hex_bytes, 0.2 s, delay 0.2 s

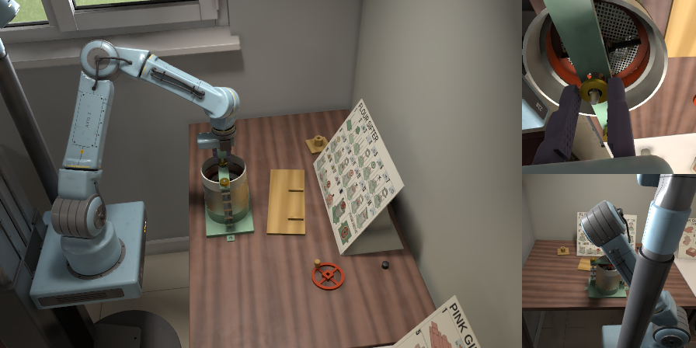R -135 926 1113, 0 100 0, 99 0 12, 26. Camera 1153, -2 67 75, 100 4 0

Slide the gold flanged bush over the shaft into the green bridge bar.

8007FD821800800800FCE
